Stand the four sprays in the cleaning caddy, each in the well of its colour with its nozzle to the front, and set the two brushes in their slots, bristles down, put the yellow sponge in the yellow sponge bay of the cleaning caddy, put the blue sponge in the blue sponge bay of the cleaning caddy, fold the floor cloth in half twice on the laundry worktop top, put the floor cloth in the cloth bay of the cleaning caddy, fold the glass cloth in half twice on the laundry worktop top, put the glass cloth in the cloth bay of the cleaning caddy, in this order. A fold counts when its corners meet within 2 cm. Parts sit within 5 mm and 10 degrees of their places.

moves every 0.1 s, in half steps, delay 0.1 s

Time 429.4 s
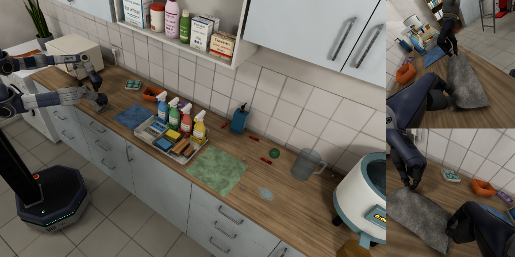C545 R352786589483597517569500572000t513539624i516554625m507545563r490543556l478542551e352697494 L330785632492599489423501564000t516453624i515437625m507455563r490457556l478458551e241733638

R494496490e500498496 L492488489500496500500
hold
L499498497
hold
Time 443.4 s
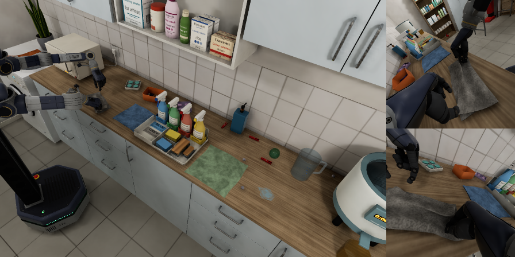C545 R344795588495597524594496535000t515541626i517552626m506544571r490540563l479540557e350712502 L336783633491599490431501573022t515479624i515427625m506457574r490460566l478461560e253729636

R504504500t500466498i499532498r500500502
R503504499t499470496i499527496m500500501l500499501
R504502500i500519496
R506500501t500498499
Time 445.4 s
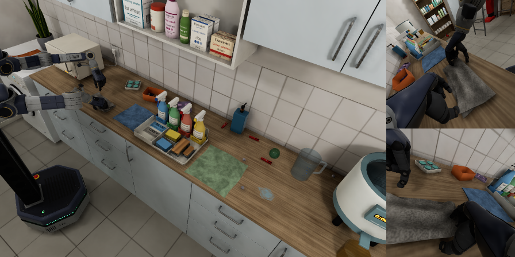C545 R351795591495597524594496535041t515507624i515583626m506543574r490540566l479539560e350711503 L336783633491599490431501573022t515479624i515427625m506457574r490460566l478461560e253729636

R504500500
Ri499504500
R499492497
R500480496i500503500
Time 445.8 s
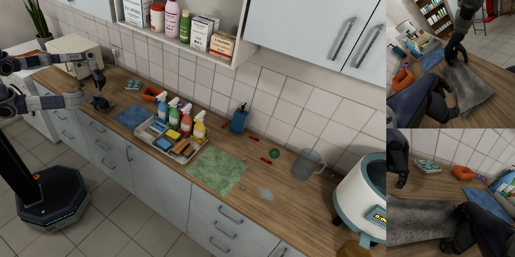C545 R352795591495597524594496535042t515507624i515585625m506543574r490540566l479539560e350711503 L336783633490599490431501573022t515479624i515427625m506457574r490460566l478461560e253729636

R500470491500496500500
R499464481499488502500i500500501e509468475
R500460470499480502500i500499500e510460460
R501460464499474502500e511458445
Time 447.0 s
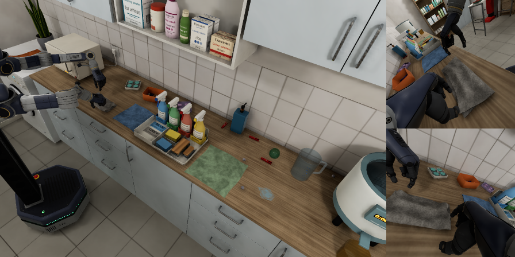C545 R352782582488597521583498556043t515507624i515587626m506543574r490540566l479539560e353697487 L336783633490599490431501573022t515479624i515427625m506457574r490460566l478461560e253729636

L464516452498490504500e452522506
L460518443496488503500e445524505
L461522446497488501500
L469524456497490501500
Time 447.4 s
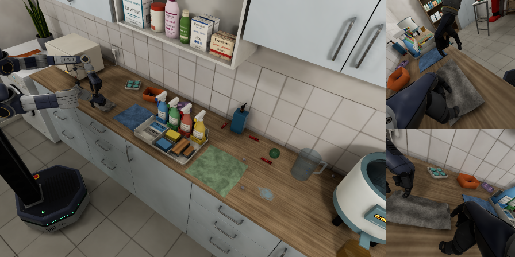C545 R352781582488597521583498556043t515507624i515587626m506543574r490540566l479539560e353697487 L330786624490599488426501567022t515479624i515427625m506457574r490460566l478461560e242734638

L482524475
L492526489
L498524495
L497520496
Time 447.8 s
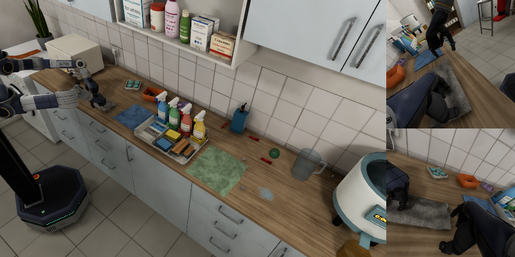C545 R352782582488597521583498556043t515507624i515587626m506543574r490540566l479539560e353697488 L325792618490598486423501564022t515479624i515427625m506457574r490460566l478461560e236739637

L496512495500498500500
L493504492500494500500t500497500i500502500
L490502485502492501500t501493499i501507499m500500498r500500498l501500498
L488502480502490501500t501489498i501510498m500500497r500500497
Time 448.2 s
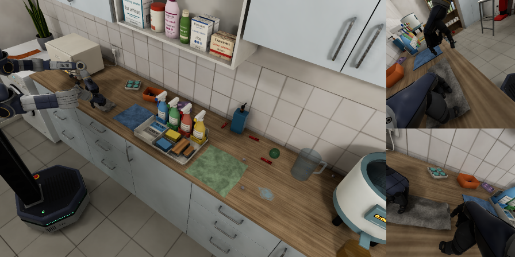C545 R352781582488597521583498556043t515507624i515587626m506543574r490540566l479539560e353697488 L325795617490598486422501562021t515478624i515428625m506457574r490460566l478461560e235741636

L487502477500486500500t501492499i501508499m500500497l501500497e478504500
L486502475500486500500t500497500i500503500m500500497r500500497e475504500
L486502475499486502500m500500497r500500497l500500498e479506498
L488502476499488502500t500501501i500499501m500500497l500500498e481506497
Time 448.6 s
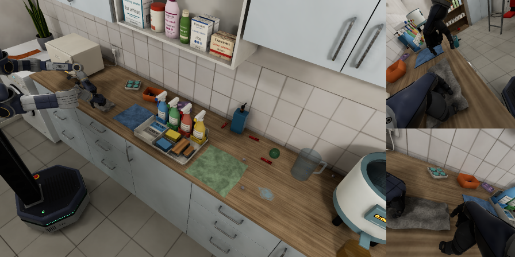C545 R352782582488597521583498556043t515507624i515587626m506543574r490540566l479539560e353697488 L323795613491599486416501555010t515471623i516435624m506457571r490460563l479461557e230742636

L490502481500490500500m500499498r500499498l500499498
L493500487500494500500m500499500r500499500l500499500
L496490491m500500502r500499501l500500501
L497478494m500500503r500500502l500501502
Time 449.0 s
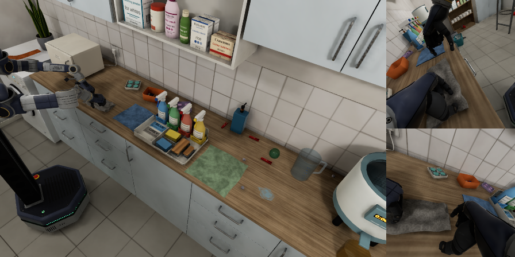C545 R352782582488597521583498556043t515507624i515587626m506543574r490540566l479539560e353697488 L321795610492599485412501548011t515471624i516434625m506456568r490459560l479460555e226743636

L498464499r500500502l500501502
L498456499t500505500i499496500m500500502r500500502
L499470497t500507500i499494500m500500502r500500502l500500502
L499488497m500500502r500500502
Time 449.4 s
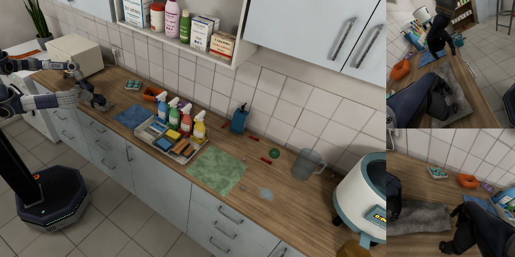C545 R352782582488597521583498556043t515507624i515587626m506543574r490540566l479539560e353697488 L321788609492598485412501548013t515472624i516433625m506456571r490459563l478461557e226740637

Lm500500502r500500502l500500502
Lm500500502
Lr500501501
hold
L498500499
L500500500
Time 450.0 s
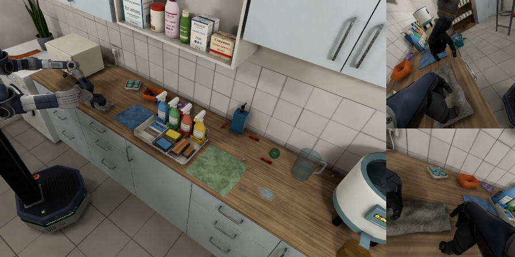C545 R352782582488597521583498556043t515507624i515587626m506543574r490540566l479539560e353697488 L321787609492598485412501548021t515479624i515428625m506457574r490460566l478461559e226740637

Ll501500500
hold
hold
R494498495502510501500t500504500i500496500 L505498507500510500500t500509500i500491500
R489498492502522501500 L512498515500520500500t500510500i500490500
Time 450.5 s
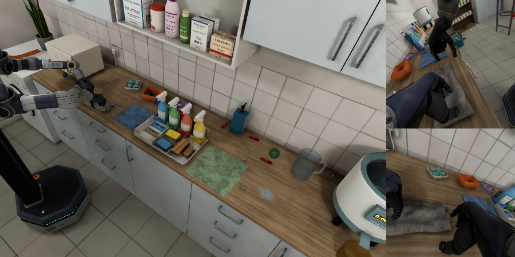C545 R352782582488597521583498556043t515507624i515587626m506543574r490540566l479539560e353697488 L321787609492598484412501548021t515479624i515428625m506457574r490460566l479461559e226740637

R484500492500532500500t500501500i500499500 L523498521500528500500e552482505
R478500495502538501500t500505500i500495500m500500499r500500499l500500499 L528498524497530501500
R470500500505538503500t500501500i500499500m500500501r500501500l501500500e494518542 L533494519493518501500
R467500507507536504500t500504500i500495500m500500499 L535494511488502501500
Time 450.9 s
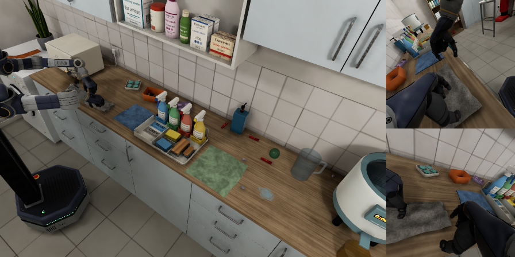C545 R349781581492597524593499536038t515510624i515583626m506544574r490540566l479539560e353701491 L325787614489598485423501564036t515488624i515418625m506456574r490460566l479461559e236737638

R467502512507534504500t500499500i500501500m500500501r500500501 L532496508488496501500
R468504517508534502500 L531498505489494503500
R473506522509534500500 L530498502490494506500
R476506524509534500500e479530557 L529498501490496506500
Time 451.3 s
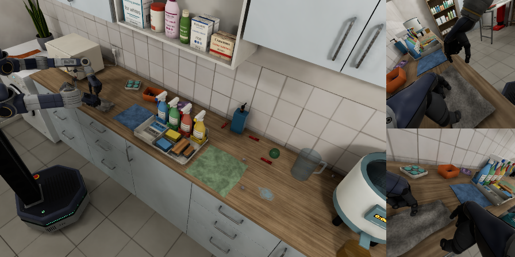C545 R342782584497595531600500510035t515512624i515581626m506543574r490540566l479539560e351706501 L333786616487596476423505563036t515489624i515418625m506456574r490460566l479461559e246736636

R478508525509534500500e477522558 L528500499490496506500
R479508527509534500500 L524500497490494506500
R482506531510534498500 L521502495491494509500
R484508530509536496500 L519502494493496510500
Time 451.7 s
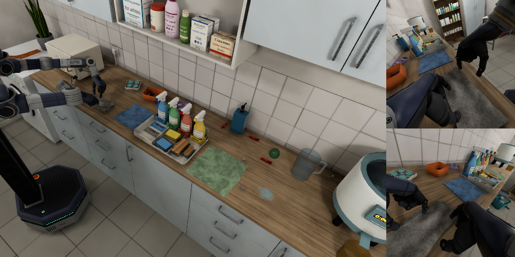C545 R338784590506592538599500483036t515511624i515582626m506543575r490540566l479539560e346712513 L339786616483593468420506560036t515489624i515418625m506456574r490460566l479461559e254736633

R490510533509536496500 L515504492493496510500
R492512532509532496500 L513504493493494510500
R497510528509526496500e464516542 L507502490494486511500e513492493
R500506522507518495500 L503500490497480510500
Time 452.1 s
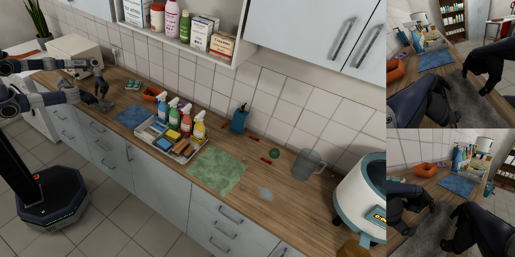C545 R336786598519589540591499458036t515511624i515582626m506543575r490540566l479539560e338719525 L343787615477590462418504557036t515489624i515418625m506456574r490460566l479461559e262734630

R501502512504508497500 L497498492497488505500
R499500502503502499500 L497498494499496502500
hold
L499500497
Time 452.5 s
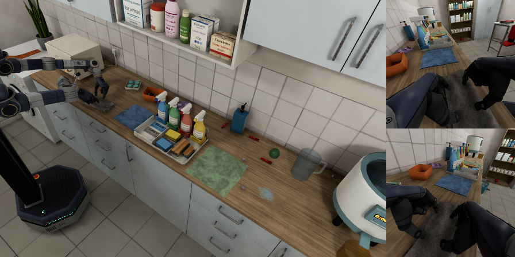C545 R336787602525588541587499450036t515511624i515582626m506543575r490540566l479539560e334720530 L343787614477588457413501549036t515489624i515418625m506456574r490460566l479461559e260734630

hold
hold
hold
hold
hold
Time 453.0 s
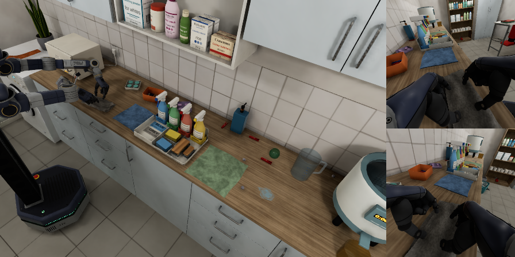C545 R336787601525587542587499450036t515511624i515582626m506543575r490540566l479539560e334720530 L343787614477588458413501549036t515489624i515418625m506456574r490460566l479461559e260734630

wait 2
R499506497 L498504495
R500514496499500502500 L499512493
R500518496 L500518496
R500520496 L500518496
R498518495 L500516496
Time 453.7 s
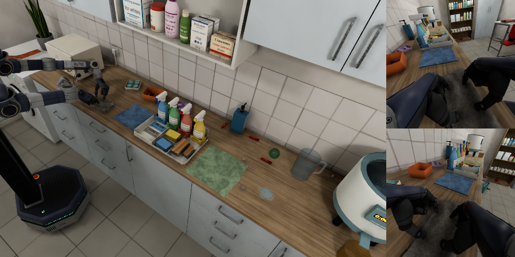C545 R336790601524588541587500450036t515511624i515582626m506543575r490540566l479539560e334722529 L343790614477588458413501549036t515489624i515418625m506456574r490460566l479461559e261735629

R499514497 L499514497
R499514497 L496512498
R499512497 L497510496
R499510497 L499510497
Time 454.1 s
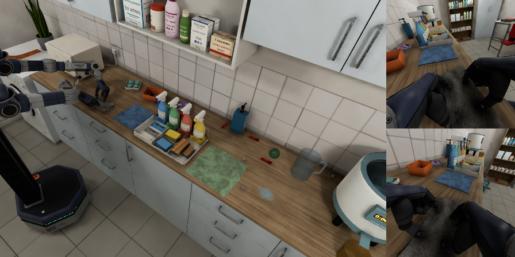C545 R336794601524588541587500450036t515511624i515582626m506543575r490540566l479539560e333724529 L344793614477588458413501549036t515489624i515418625m506456574r490460566l479461559e261737628

R499508497 L499508497
hold
hold
Rt500505500i500496500 Lt500494500i500505500
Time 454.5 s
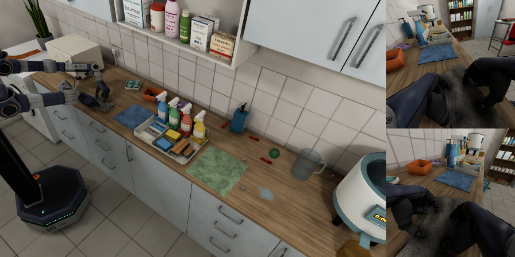C545 R336795601524588542587500450036t515511624i515582626m506543575r490540566l479539560e332725530 L344795614477588458413501549036t515489624i515418625m506456574r490460566l479461559e262737627

hold
Ri500495500 Li500505500
Rt499504500 Lt499496500i500505500
Rt499504500i500495500 Lt499496500i500505500
Rt499504500i500495500
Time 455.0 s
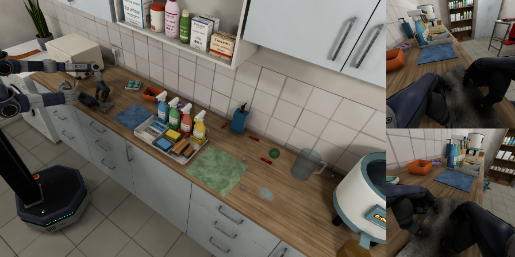C545 R336795601524588542587500450032t516514625i516579626m506543575r490540566l479539560e332725529 L344795613477588458413501549030t516485624i515422625m506456574r490460566l479461559e262737627

Rt499504500i499495500 Lt499496500i500505500
Rt499504500i499494500 Lt499496500i500505500
Rt499505500i500494500 Lt499496500
Ri500493500 Lt499496500i500505500
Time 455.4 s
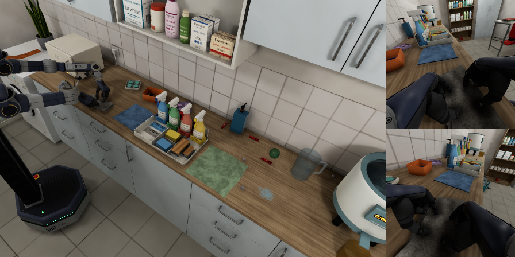C545 R336795601524588542587499450028t516517625i515576626m506543575r490540566l479539560e332725530 L344795613477588458413501549026t516482624i515427625m506456574r490460566l479461559e262737627

Rt499505499i500493499 Lt499496500i500505500
Rt499505499i500492499 Lt499495500i500505500
Rt499505499i500492499 Li500506500
Ri500494500 L497504496t499495500i500506500
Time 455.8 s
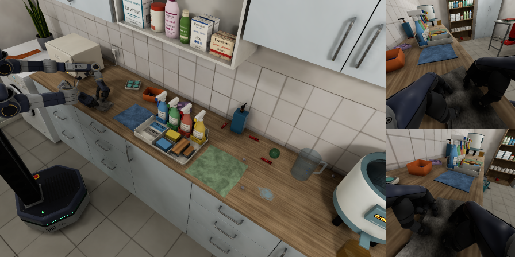C545 R336795601524588542587499450021t516521624i515571626m506543575r490540566l479539560e332725530 L344795613477588458413501549021t516480625i515430626m506456574r490460566l479461559e262737627

Rt499503500i500495500 Lt498495500i500506500
Rt499503501i500494500 Lt498495500i500507500
Rt498503500i500493499 Lt498495500i500508500
Rt498504500i500492499 Lt498494499i500508499
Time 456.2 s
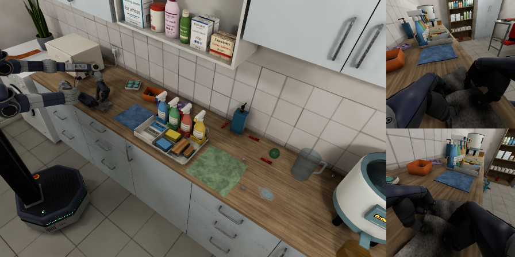C545 R336795601524588542587499450016t517524624i515567626m506543575r490540566l479539560e332725530 L344795613477588458413501549014t517475625i515435626m506456574r490460566l479461559e262737627

Rt498505500i500493500 Lt498494499i501509499
Ri501494500 Lt498493499i501509499
Rt499505500i501493500 Lt499499500i501504499
R499506497t499506500i501491499 Lt499492498i501509497
